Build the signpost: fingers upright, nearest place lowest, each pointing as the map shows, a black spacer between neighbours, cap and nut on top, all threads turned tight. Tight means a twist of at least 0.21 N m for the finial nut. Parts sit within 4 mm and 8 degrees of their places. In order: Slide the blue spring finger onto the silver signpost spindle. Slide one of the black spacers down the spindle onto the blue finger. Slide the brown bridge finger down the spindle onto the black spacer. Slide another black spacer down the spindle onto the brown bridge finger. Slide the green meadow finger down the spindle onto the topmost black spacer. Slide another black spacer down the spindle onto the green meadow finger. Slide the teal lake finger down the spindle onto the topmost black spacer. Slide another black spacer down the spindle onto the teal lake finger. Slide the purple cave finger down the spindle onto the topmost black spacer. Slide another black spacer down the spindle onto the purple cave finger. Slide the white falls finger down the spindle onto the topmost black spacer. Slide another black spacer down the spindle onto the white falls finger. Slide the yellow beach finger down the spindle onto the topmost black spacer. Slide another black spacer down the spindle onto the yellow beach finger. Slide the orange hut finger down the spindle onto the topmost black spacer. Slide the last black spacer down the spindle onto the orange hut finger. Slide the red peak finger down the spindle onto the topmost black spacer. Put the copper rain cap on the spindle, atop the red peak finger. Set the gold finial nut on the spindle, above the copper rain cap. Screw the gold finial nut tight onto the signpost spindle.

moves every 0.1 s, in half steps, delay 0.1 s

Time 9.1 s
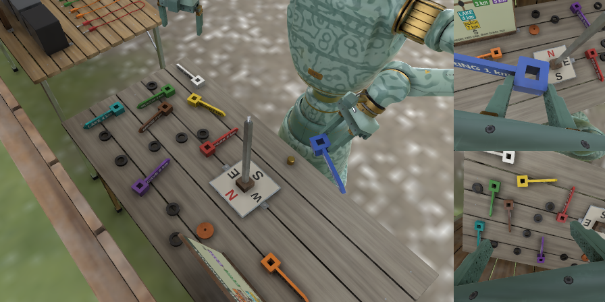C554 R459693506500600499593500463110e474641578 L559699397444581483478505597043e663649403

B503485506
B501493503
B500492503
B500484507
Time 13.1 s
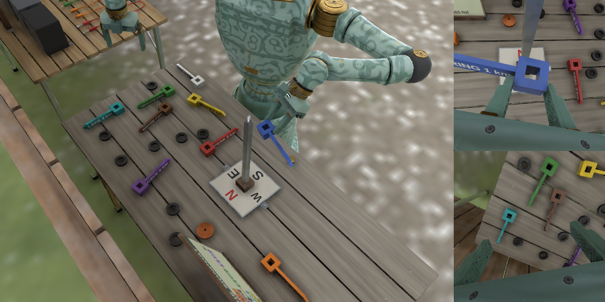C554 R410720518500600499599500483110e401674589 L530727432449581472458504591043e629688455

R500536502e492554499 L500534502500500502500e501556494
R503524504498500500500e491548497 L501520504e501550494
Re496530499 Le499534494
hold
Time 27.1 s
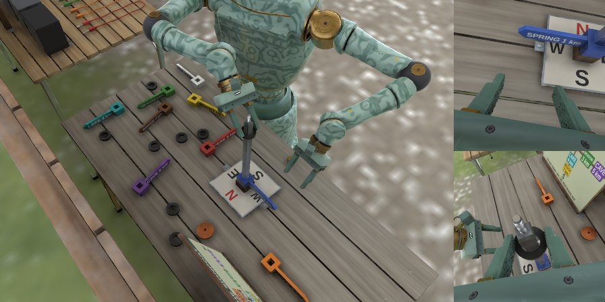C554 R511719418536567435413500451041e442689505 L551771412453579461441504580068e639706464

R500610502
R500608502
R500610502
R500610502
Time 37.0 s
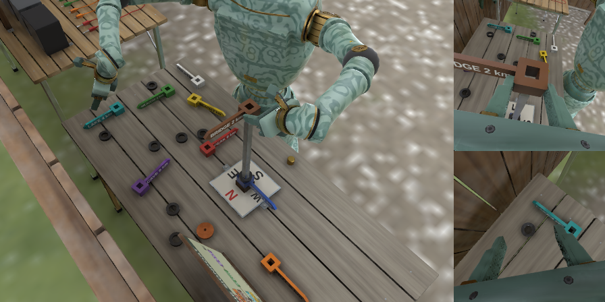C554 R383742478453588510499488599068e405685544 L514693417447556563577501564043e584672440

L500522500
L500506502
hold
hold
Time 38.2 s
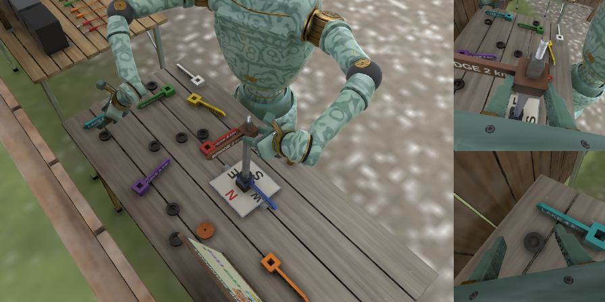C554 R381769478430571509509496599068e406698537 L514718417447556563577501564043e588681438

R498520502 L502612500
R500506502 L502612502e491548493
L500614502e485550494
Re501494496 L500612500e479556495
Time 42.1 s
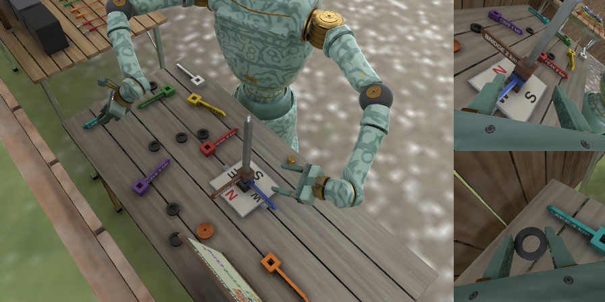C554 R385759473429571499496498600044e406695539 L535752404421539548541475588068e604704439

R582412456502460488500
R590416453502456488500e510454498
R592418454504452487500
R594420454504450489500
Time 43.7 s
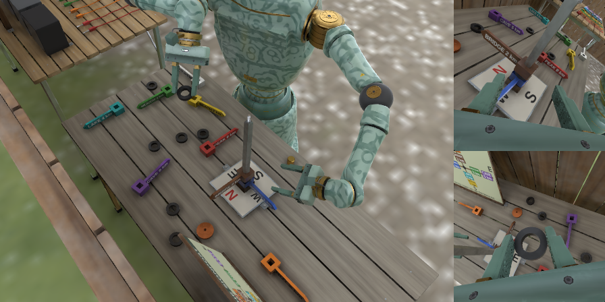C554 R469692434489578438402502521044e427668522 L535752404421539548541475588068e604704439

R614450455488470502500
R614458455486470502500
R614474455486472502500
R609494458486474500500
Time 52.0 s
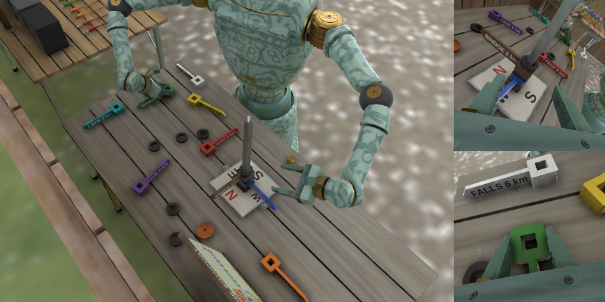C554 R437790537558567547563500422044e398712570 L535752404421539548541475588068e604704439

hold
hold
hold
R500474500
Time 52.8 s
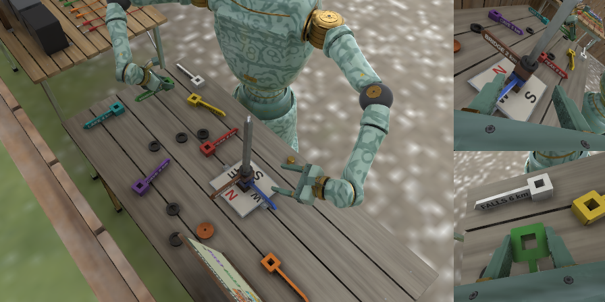C554 R438776535557568545561501421044e397707573 L535752404421539548541475588068e604704439

R532396448499522516500e499460494
R536402437499528518500e501462480
R541406428499532518500e501466471
R545414426499532518500e503468459
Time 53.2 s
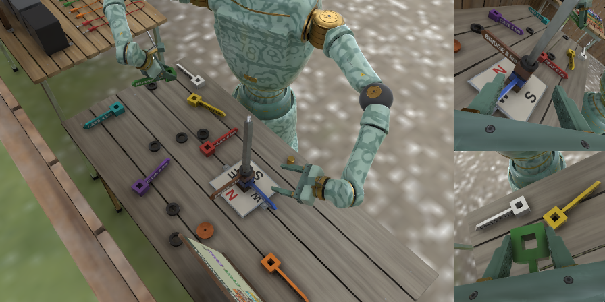C554 R445754522555576534545507411044e397698573 L535752404421539548541475588068e604704439

R544418424499534518500e506466452
R546418422497536519500e510460450
R546418422499538516500
R547418419500540512500
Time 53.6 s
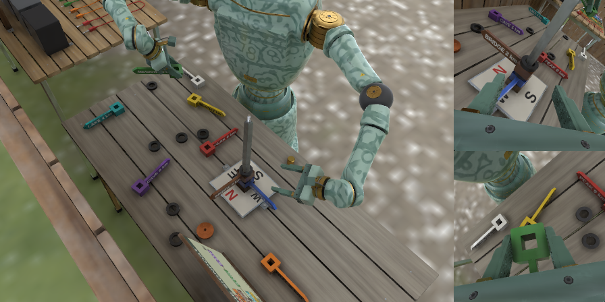C554 R454736505550584520520511403044e398690562 L535752404421539548541475588068e604704439

R547418417499538508500
R549418417499538504500
R549418417498540502500
R551420415496540499500
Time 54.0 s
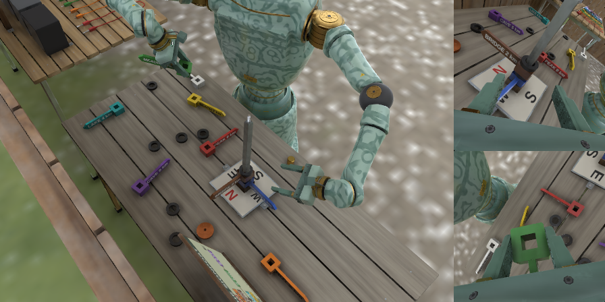C554 R465718487548587506490512401044e404681548 L535752404421539548541475588068e604704439

R554420412495538495500
R556424412494536491500
R560426409492536489500
R562430407488534490500
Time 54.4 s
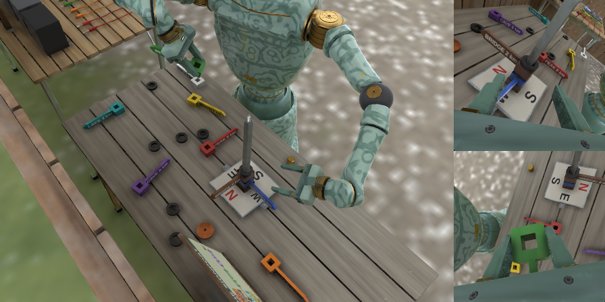C554 R477701468551585490464511408044e413673535 L535752404421539548541475588068e604704439

R563436404488532490500e559470450
R567438402486532488500
R567446400484532488500
R569452400482530489500
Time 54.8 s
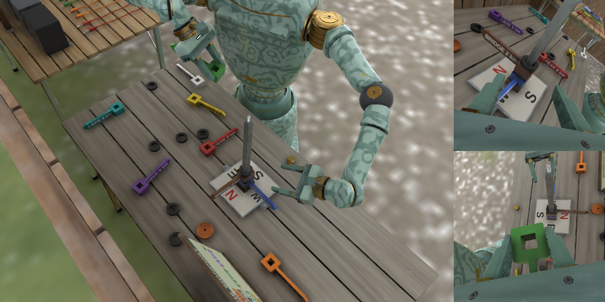C554 R491687447553580471443508418044e426667524 L535752404421539548541475588068e604704439

R569462400480530489500
R569478400480528491500
R566500406481526493500
R547532429485520494500
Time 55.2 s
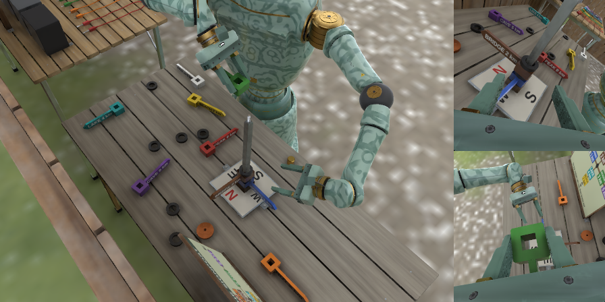C554 R506680426550571451428503431044e443665513 L535752404421539548541475588068e604704439

R527556455489512498500
R509562478494506499500
R501558494
R498550500
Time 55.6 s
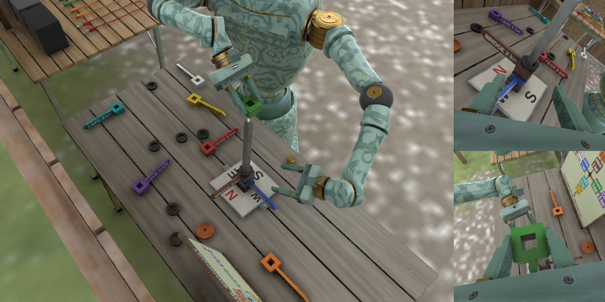C554 R512692417547567442422500437044e448670508 L535752404421539548541475588068e604704439

R498540502
R498524502
hold
hold
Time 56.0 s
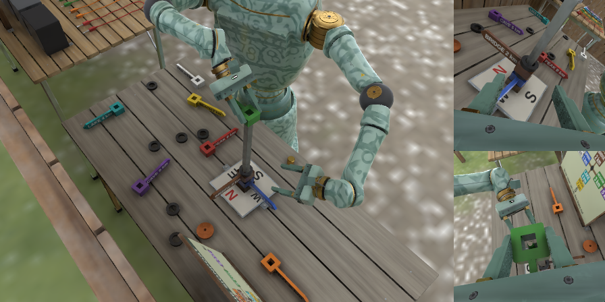C554 R512699417547567442422500437044e445675507 L535752404421539548541475588068e604704439

hold
R500512502
R500526502
R500534500
R500544500
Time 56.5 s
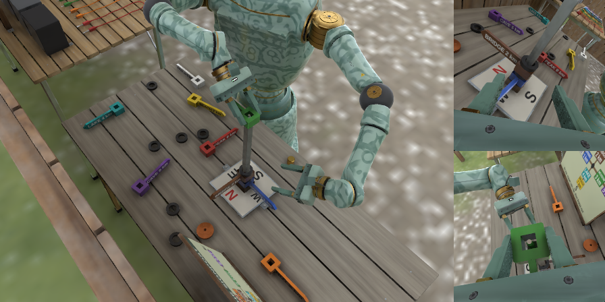C554 R512702417547567442422500437044e445676507 L535752404421539548541475588068e604704439

R500570502
R500596502
R500614502
R500618502
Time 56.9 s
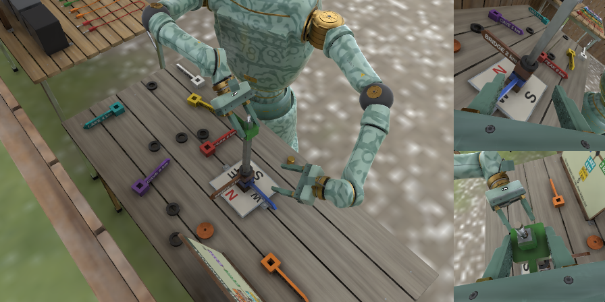C554 R512718417547567442422500437044e442684506 L535752404421539548541475588068e604704439

R500618502
R500618502
R500616502
R500606502
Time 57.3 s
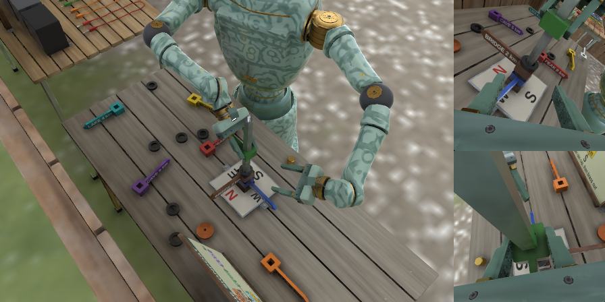C554 R512744417547567442423500437044e441698505 L535752404421539548541475588068e604704439

R500578502
R498548502500500502524
R498520502
R500506502
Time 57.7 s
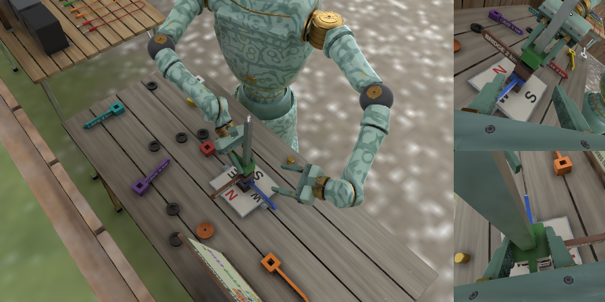C554 R512762417547567443423500437048e443709504 L535752404421539548541475588068e604704439

hold
hold
hold
R488482514 L498502512500498500500
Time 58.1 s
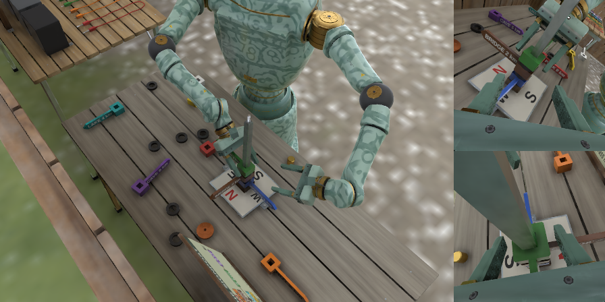C554 R512763418547567443423500437068e443710504 L535752404421539548541475588068e604704439

R477464530e462466516 L496508525498496498500
R463450545500504500500 L495512541496492499500
R450442555502508502500 L491518558494488499500
R431444560509522503500 L489524569494486499500
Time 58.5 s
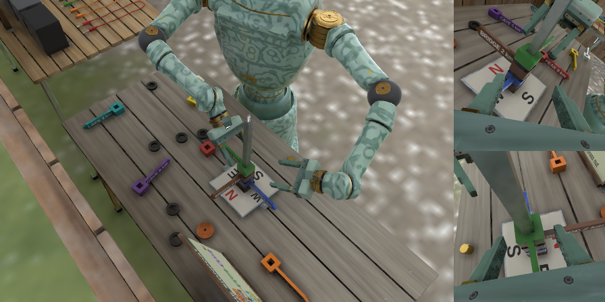C554 R505755425545568442421499438068e435704508 L534755410420541543537477590068e610703442

R415452561512540502500 L488524575493486497500
R404466558514554502500 L485524580493484497500
R399478553519564503500 L481524582493484497500
R395488550520570501500e475456533 L477526585491484497500
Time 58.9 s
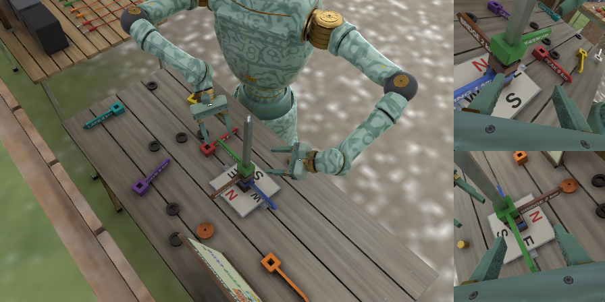C554 R486746437524574437406503467068e422693518 L530760427416544532526481595068e624703449

R393494550520574499500e481458530 L474528585491482497500
R391500550518578499500e484464527 L467528584489482498500
R388506549518580497500 L461524583489482496500
R388512549515578495500 L454522578489482496500
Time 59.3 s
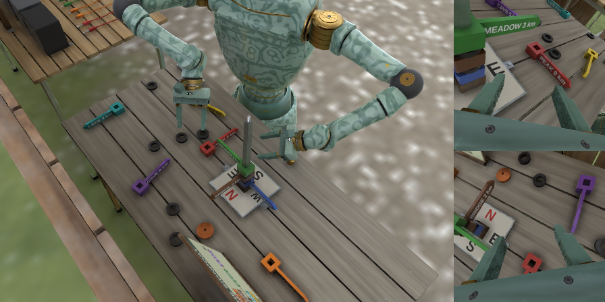C554 R463745448491582444403505523068e416685525 L523767445414548517512487598068e630704454

R388514549513576496500 L447516570488482498500
R388518549512576496500 L441512560488482498500e427502451
R387522551510574498500 L438510553487482496500e415514449
R387526551508572501500 L433510548487484496500e408536456
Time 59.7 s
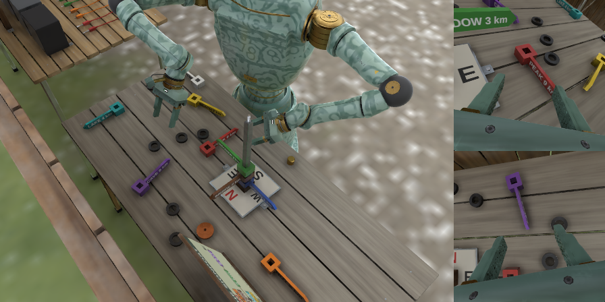C554 R439749459468587464431504572068e412683531 L511770460413550501498495600068e620704447

R389528553506572501500 L428506542487482496500e397552464
R392532556505572505500 L423504537487480494500e379552469
R392536560505572507500 L416504534489478494500
R401538565504572512500 L411502527493476493500
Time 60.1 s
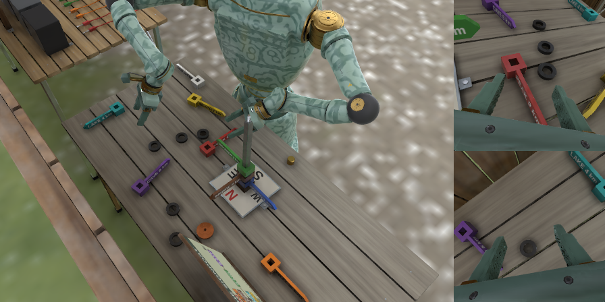C554 R415756470453588489477500597068e408685536 L494772469417553485485504599068e596713438

R410540572505574515500 L406498522496472490500
R426540577508574521500 L403496516500466490500
R439540585510576523500 L401496512505460491500
R455538586510576525500 L404496506511456492500e376532549
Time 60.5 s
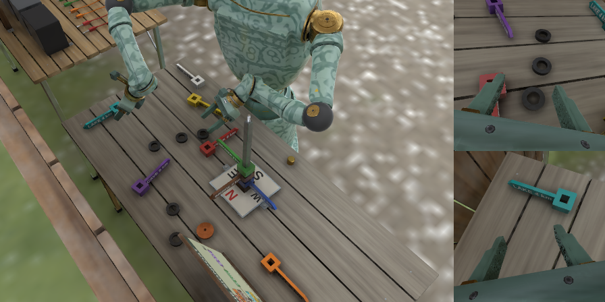C554 R397765486445581522532496595068e407690537 L474772474426559467463507593068e566724440

R471536584512570526500 L413496500513456492500
R485528567512554522500 L435496499511466494500
R493518546510538514500 L457496497510476498500
R500508522505518507500 L479496495
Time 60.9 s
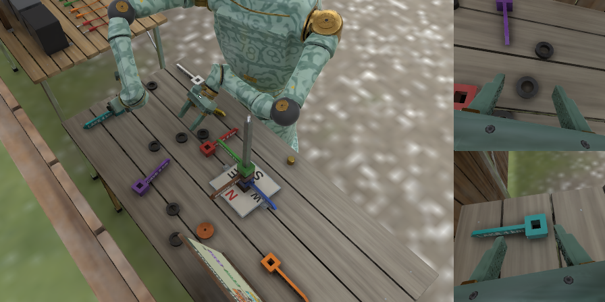C554 R391772503450568553572499569068e408696535 L457772474441566454439501579068e543729450

L495498497500496500500
R500498502
hold
hold
hold
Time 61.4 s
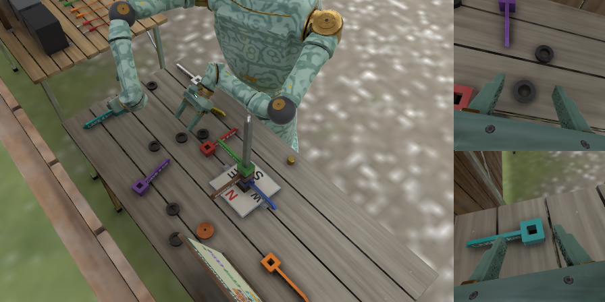C554 R391773504451567557575499566068e408697534 L455772474443567452436501577068e540730452

R502498502500502500500 L490518491
L479540485
R500500500 L481560485
L488568490
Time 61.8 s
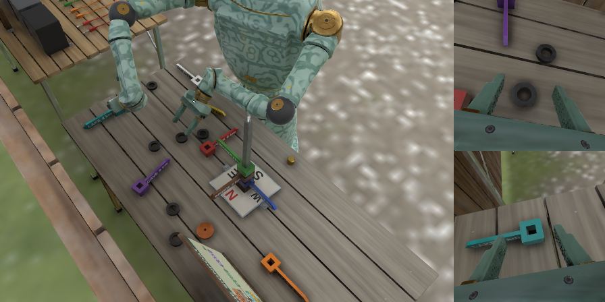C554 R391772504452567557576499565068e408697534 L452778472443567452436501577068e539731453

L495558495
L500538498
L502518502
L502506502500500500460
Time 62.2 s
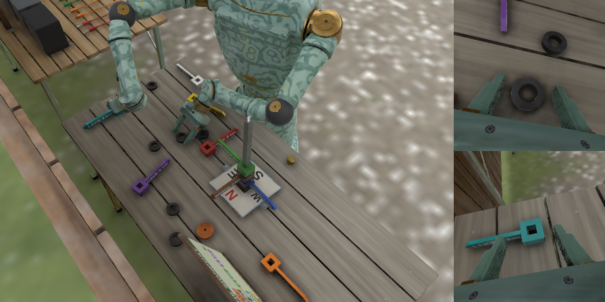C554 R391773504452567557576499565068e409697534 L451789470443567452436501577068e539735456

L500500500500500500460
L500498500500500500460
L500498500500500500490
L500498502500500500490
L502498502500500500490
hold
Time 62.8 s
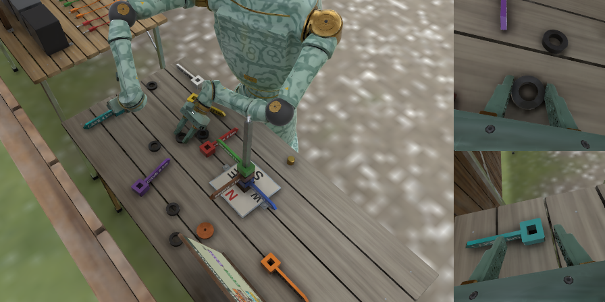C554 R391773504452567557576499565068e409697534 L451789470443567452436501577044e539736456

L500500500
hold
hold
hold
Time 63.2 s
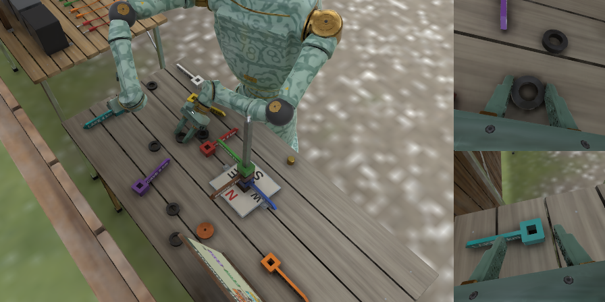C554 R391773504452567557576499565068e409697534 L451789470443567452436501577044e539736456

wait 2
L502476500
L502448500
L507420495
L514398488e507450470
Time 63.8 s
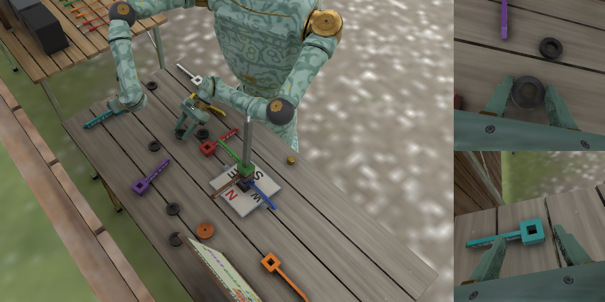C554 R391773504452567557576499565068e409697534 L452782470443567452436500577044e539734455

L522388476498498498500
L529386469
L534388462498498498500
L538390457498496498500
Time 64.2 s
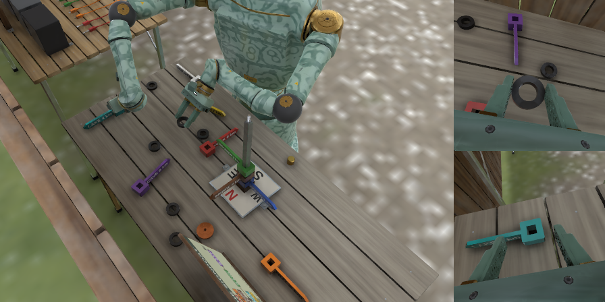C554 R391773504452567557576499565068e409697534 L457758465443566451436501577044e543722447

L541388455500496498500
L543390454500496498500
L545392452498494498500
L547394452498492498500
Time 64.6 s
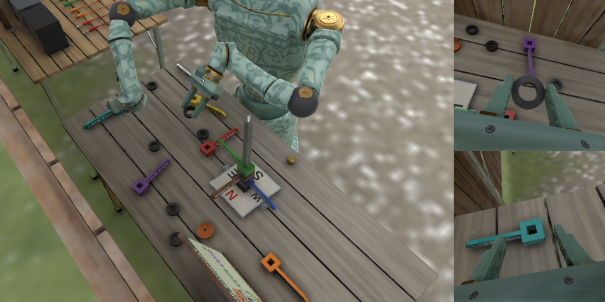C554 R391773504452567557576499565068e409697534 L466734455445567449434503575044e551707440

L546392450500490500500
L546394448500488502500
L550394447501482506500
L554398447501476506500
